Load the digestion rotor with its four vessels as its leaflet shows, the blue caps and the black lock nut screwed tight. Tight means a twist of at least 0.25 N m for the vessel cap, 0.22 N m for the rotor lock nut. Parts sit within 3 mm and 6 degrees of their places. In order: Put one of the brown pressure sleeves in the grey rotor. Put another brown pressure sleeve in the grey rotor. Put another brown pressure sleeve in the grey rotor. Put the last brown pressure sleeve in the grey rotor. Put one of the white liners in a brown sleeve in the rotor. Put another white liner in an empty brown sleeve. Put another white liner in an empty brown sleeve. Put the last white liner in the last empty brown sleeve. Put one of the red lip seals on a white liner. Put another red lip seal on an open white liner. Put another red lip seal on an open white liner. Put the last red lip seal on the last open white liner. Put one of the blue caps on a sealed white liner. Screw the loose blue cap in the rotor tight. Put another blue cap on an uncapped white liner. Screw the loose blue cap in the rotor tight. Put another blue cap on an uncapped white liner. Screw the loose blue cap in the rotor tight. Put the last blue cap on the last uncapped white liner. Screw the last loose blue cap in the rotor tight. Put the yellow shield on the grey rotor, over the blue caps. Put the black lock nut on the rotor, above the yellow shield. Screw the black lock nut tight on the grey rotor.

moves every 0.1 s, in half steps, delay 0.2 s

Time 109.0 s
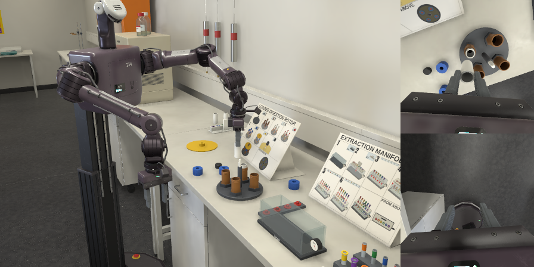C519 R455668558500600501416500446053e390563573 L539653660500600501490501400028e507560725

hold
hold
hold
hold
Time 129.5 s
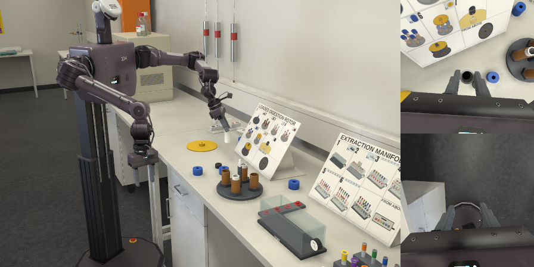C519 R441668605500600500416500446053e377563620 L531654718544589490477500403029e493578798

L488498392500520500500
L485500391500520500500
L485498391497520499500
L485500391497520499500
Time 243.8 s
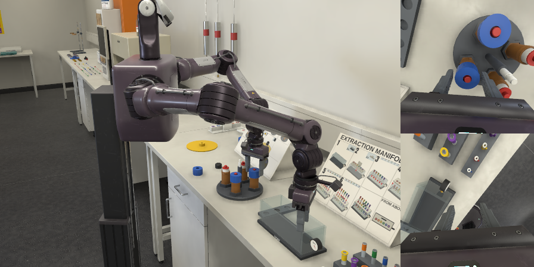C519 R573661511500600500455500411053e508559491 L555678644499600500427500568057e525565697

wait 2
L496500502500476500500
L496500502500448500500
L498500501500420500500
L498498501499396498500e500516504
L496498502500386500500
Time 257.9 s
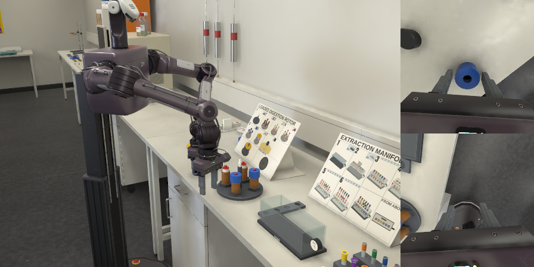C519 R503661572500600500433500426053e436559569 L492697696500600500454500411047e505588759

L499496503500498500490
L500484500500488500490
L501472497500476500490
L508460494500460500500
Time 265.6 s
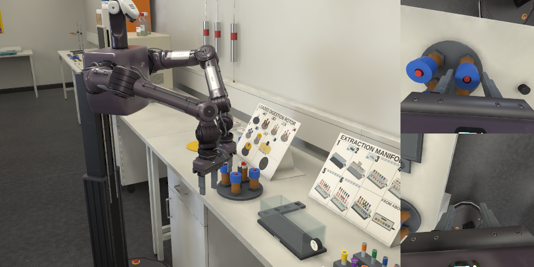C519 R503661572500600500433500426053e435559569 L524677656500600500454499589057e506561713

L497498504499418498500
L497498504500396500500
L499498503498386501500
L496500502500384500500
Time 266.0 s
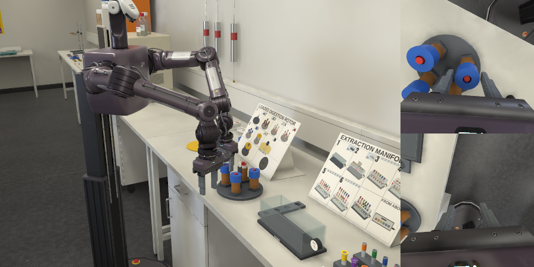C519 R503661572500600500433500426053e435559569 L524677655500600500419500558057e507565716

L497500504500384500500
L497498504500384500500
L499498503500384500500
L499498503500384500500
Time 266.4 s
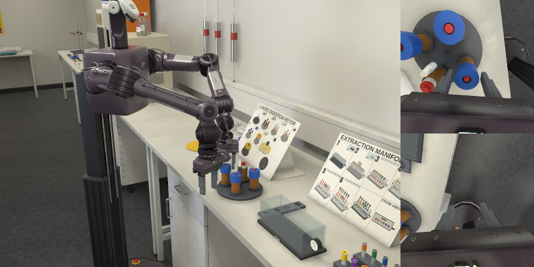C519 R503661572500600500433500426053e435559569 L524677655500600500403500474057e508573720

L497500504500384500500
L497500504499384498500
L496498502499384498500
L499498503500384500500
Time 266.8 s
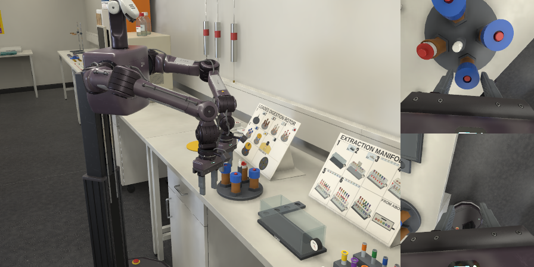C519 R503661572500600500433500426053e435559569 L524677655500600500459500409057e508580723

L499500503500384500500e496514496
L497500504500384500500e498504492
L496498502500384500500e498498492
L497498504500384500500
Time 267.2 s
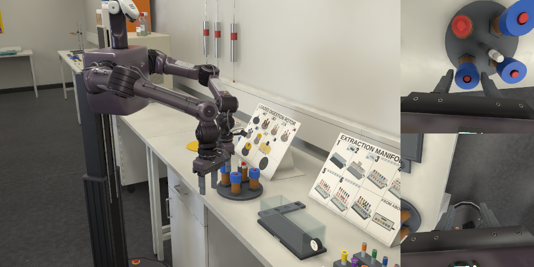C519 R503661572500600500433500426053e435559569 L524677655500600500544500410057e507584724

L499498503500384500500e498500492
L497500504500384500500e498498492
L498496501500384500500e497498495
L497498504500384500500e498496492
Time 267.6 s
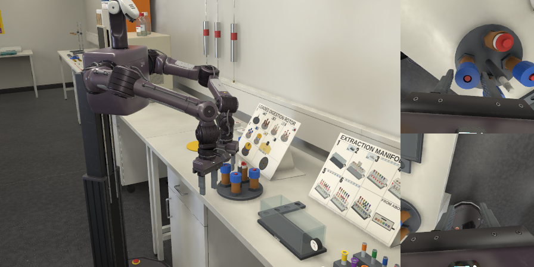C519 R503661572500600500433500426053e435559569 L524677655500600500599500488057e507584723

L499498503500384500500e498500492
L499498503500388500500e498500492
L497500504500408500500
L497498504499434498460
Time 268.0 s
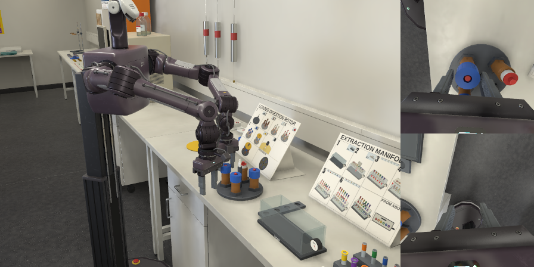C519 R503661572500600500433500426053e435559569 L524677655500600500579500561057e507584723

L498500505500464500460
L498498505498490501460
L496498502498500501500
hold
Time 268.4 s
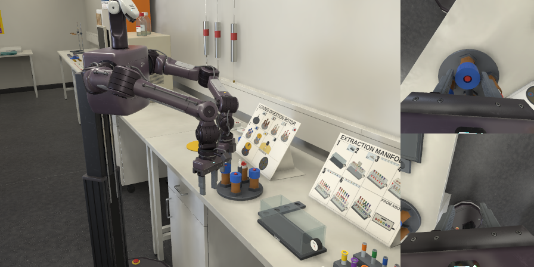C519 R503661572500600500433500426053e435559569 L524677656500600501548499588057e507586724

L498498501500500500460
L499498503500504500490
L499498503500524500490
L496498502500548500490e501486488
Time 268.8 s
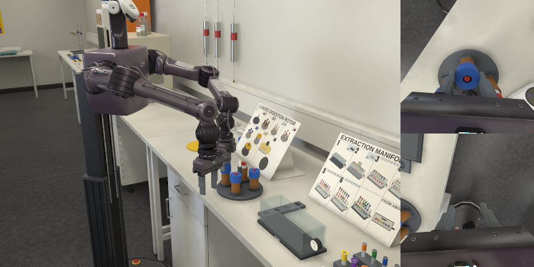C519 R503661572500600500433500426053e435559569 L524677656500600500549500587046e507585724

L496500502500578500500
L496500502498600501500
L499500503498610501500e503474487
L498500501500612500500
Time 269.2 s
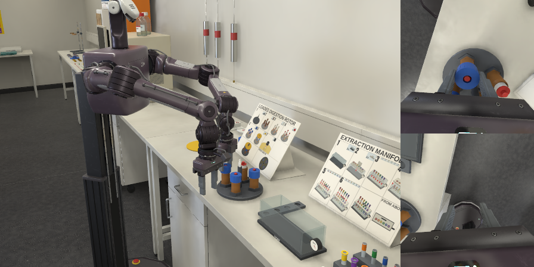C519 R503661572500600500433500426053e435559569 L524677656500600501582500557046e508582723

L496500502500612500500
L496500502500612500500
L498500501498612501500e499472485
L499500503498612501500
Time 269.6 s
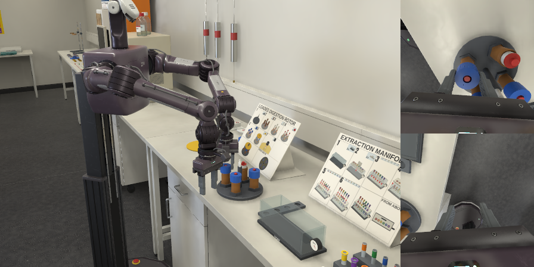C519 R503661572500600500433500426053e435559569 L524677656500600501597500477046e508576721

L497500504500612500500
L496500502499610498500e498468479
L498500501500610500500
L498500501500612500500
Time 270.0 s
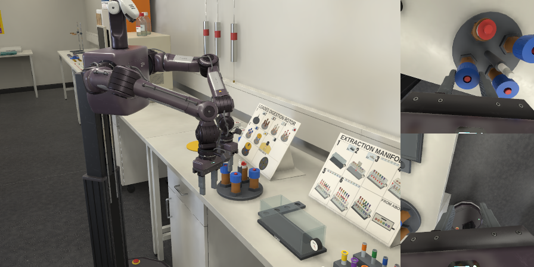C519 R503661572500600500433500426053e435559569 L524677656500600500547500412046e508568718

L499500503500612500500e499490489
L499500503498612501500e502502499
L499500503498610501500e503506501
L498500501498612501500e500504496
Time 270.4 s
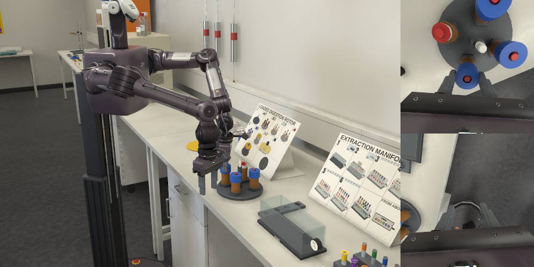C519 R503661571500600500433500426053e435559569 L524677656500600501464501407046e507565715

L498500501498612501500e500504496
L498500501499612498500e501504497
L496498502497612499500e500502500
L498500501498612501500e497506495
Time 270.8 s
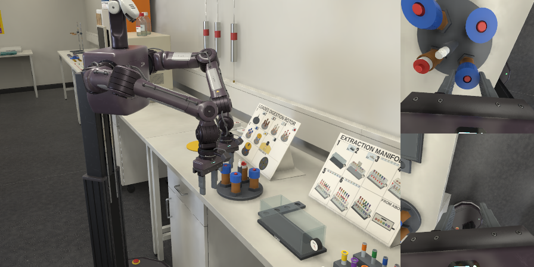C519 R503661572500600500433500426053e435559569 L524677656500600501403500475046e507565715

L499500503500612500500e501506497
L497500504500612500500e501506497
L499500503500612500500e499500494
L499500503500606500500
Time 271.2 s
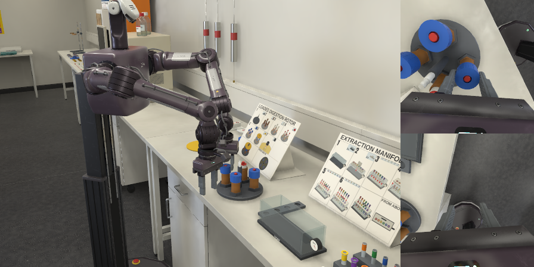C519 R503661572500600500433500426053e435559569 L524677656500600500412500547046e507565715

L499500503500588500500
L498498501500564500514
L498498501500534500511
hold
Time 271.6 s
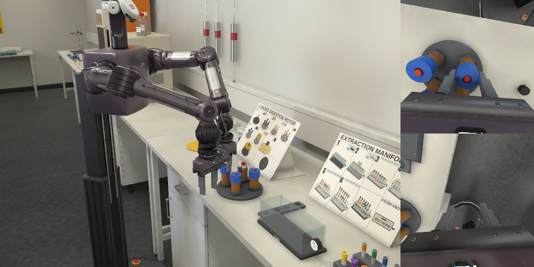C519 R503661572500600500433500426053e435559569 L524677656500600500465500594046e506561713

hold
hold
hold
hold
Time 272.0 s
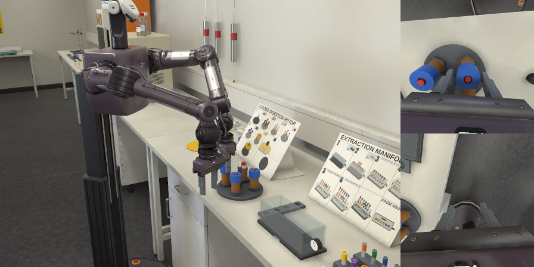C519 R503661571500600500433500426053e435559569 L524677655500600500474499597057e505561712

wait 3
L500500504
hold
hold
L498498505
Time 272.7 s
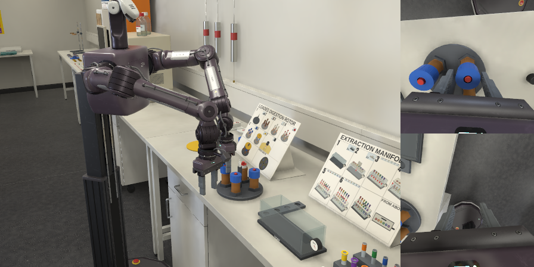C519 R503661572500600500433500426053e435559569 L524677655500600500473500596057e506561713

hold
L499498503500498500500
L499498503500478500500
L497498504500452500500
L497500504499422498500
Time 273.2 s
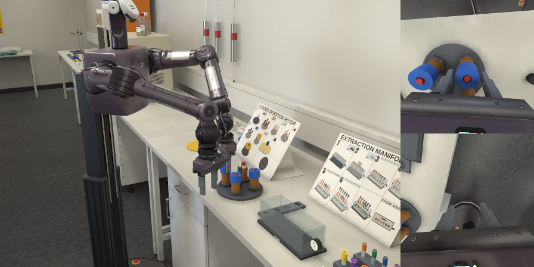C519 R503661572500600500433500426053e435559569 L524677656500600500471499596057e506561713

L496500502500400500500
L497498504500390500500
L499498503499390498500
L499500503499390498500
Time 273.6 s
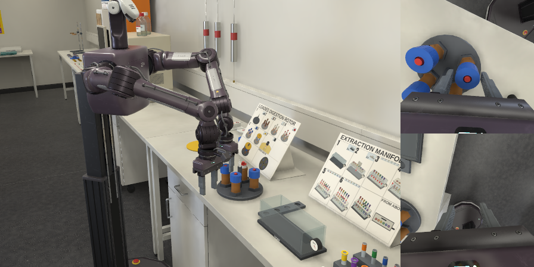C519 R503661572500600500433500426053e435559569 L524677656500600500420499560057e507567717

L497500504500390500500
L497498504500388500500
L497498504500388500500
L497500504500388500500
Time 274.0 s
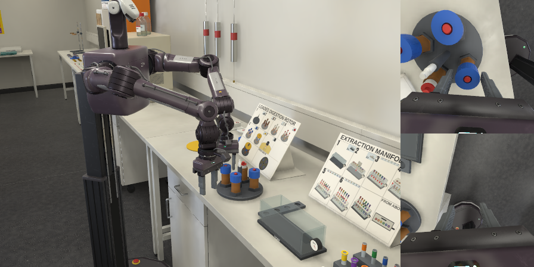C519 R503661572500600500433500426053e435559569 L524677656500600500402500480057e508574720

L499500503499390498500
L499498503499390498500
L497498504500388500500
L497500504500388500500
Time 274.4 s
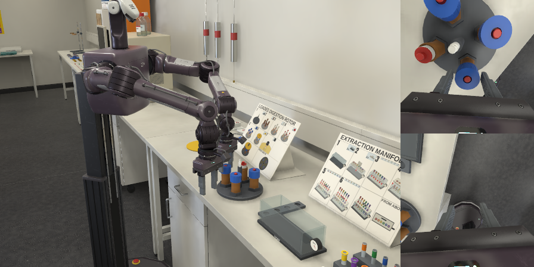C519 R503661572500600500433500426053e435559569 L524677656500600500460500408057e508581723

L499500503500390500500e495516498
L499498503500390500500e497502495
L496498502500388500500e498498492
L496498502500390500500e498500492
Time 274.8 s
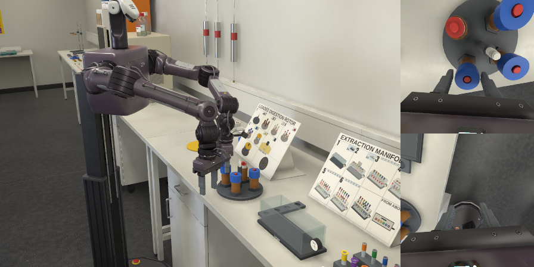C519 R503661572500600500433500426053e435559569 L524677656500600500542500409057e507585724

L497498504500390500500e499498494
L497498504500388500500e498504492
L499498503500388500500e498500492
L497500504500388500500e498498496
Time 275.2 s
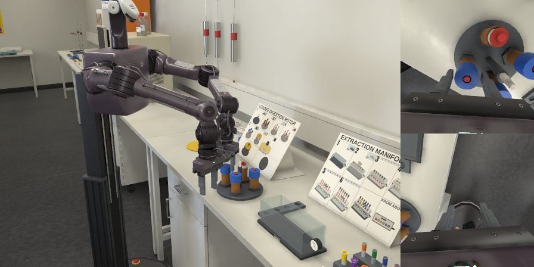C519 R503661571500600500433500426053e435559569 L524677656500600500592500461057e507585724

L499498503499388498500e499502494
L497498504500390500500e498500496
L497498504500394500500e498502492
L499498503500412500500
